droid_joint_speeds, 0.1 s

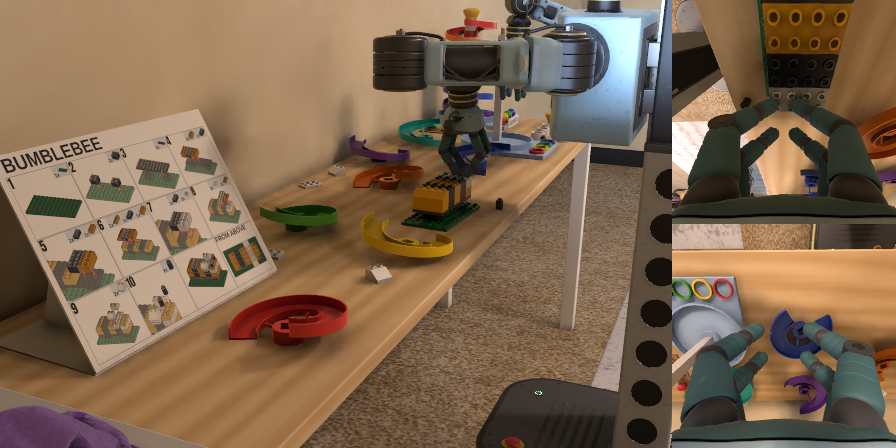R joints 129 105 -109 131 -85 109 119, 308 -394 189, 2 1 -100, 0 100 1, 40, tips 18 -28 131, 19 28 131, -19 27 131, -19 -27 131. L joints 91 32 -96 129 -93 76 94, 300 18 91, -3 -15 -99, 100 -6 -2, 13, tips 18 15 131, 19 -14 131, -19 -13 131, -19 13 131. Torso joints 569. Base. Camera -190 1655 492, 42 -86 -30, -90 -43 0

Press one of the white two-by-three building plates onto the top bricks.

[0.00, 0.00, 0.00, 0.00, 0.00, 0.00, 0.00, 0.65, 0.000, 0.000, 0.000, 0.000, 0.000, 0.000, 0.000, 0.000, 0.000, 0.000, 0.000, 0.000, 0.13, 0.02, 0.19, 0.02, 0.25, 0.13, -0.01, 0.88, 0.000, 0.000, 0.000, 0.000, 0.000, 0.000, 0.000, 0.000, 0.000, 0.000, 0.000, 0.000, 0.000, 0.000, 0.000, 0.00]
